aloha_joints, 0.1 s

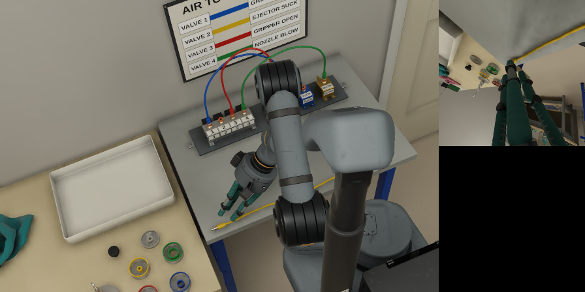R joints -64 78 53 130 68 40 -104, 386 247 62, -2 57 -82, 0 -82 -58, 28. Torso joints 866. Base. Camera -339 367 1403, 57 -11 -81, -35 -93 -13
[-1.125, 1.366, 0.925, 2.268, 1.178, 0.698, -1.808, 0.22, 0.866, 0.000, 0.000, 0.000]

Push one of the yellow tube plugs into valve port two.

[-1.140, 1.379, 0.930, 2.266, 1.195, 0.694, -1.820, 0.22, 0.866, 0.000, 0.000, 0.000]
